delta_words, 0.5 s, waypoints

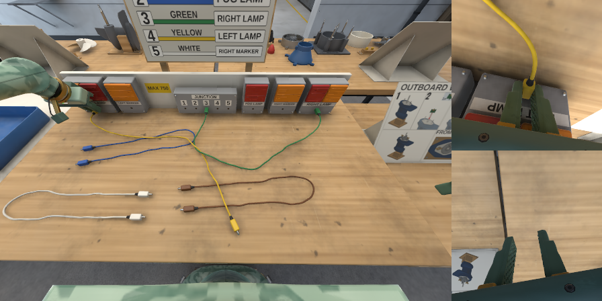R 468 303 133, -3 99 14, -98 0 -20, 30. L -499 385 483, 0 87 48, -100 0 0, 13. Base. Head 0 53. Camera 428, 0 80 60, 100 0 0

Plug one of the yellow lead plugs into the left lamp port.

R away 1 tipaway 0 L away 2 tipaway 1 cw 1 close 13 B500500499 E499500
